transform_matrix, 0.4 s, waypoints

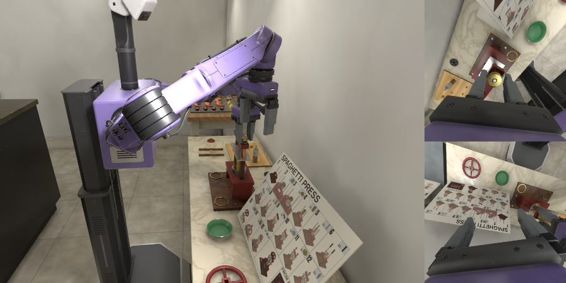R 439 -312 412, 0 0 -100, -41 91 0, 94. L 463 -103 278, 0 0 -100, -94 -35 0, 38. Base. Camera 229 -991 673, 12 90 -41, 99 -12 1
right matrix: -0.914 -0.406 -0.001 0.439 -0.406 0.914 -0.001 -0.312 0.002 -0.001 -1.000 0.412; gripper: 0.094
left matrix: 0.346 -0.938 0.001 0.463 -0.938 -0.346 -0.002 -0.103 0.002 0.000 -1.000 0.278; gripper: 0.038
base: 0.000 0.000 0.000

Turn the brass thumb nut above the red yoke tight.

right matrix: -0.914 -0.406 -0.001 0.439 -0.406 0.914 -0.002 -0.312 0.002 -0.001 -1.000 0.412
left matrix: 0.983 -0.186 0.002 0.464 -0.186 -0.983 0.001 -0.103 0.002 -0.001 -1.000 0.278
